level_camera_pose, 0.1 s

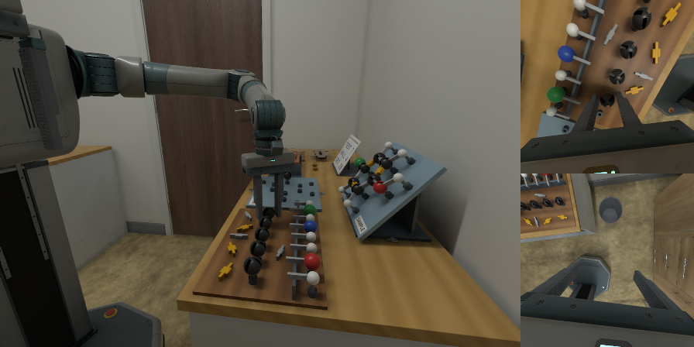R -300 49 261, 0 100 0, -42 0 -91, 128. L 18 301 617, 0 100 0, -94 0 -35, 42. Base. Camera 337, -1 29 96, 100 2 0
R425512315500600500458500409128 L504575404500600500406500465042 B500500500

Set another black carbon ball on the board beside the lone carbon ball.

L504575404500600500406500465038
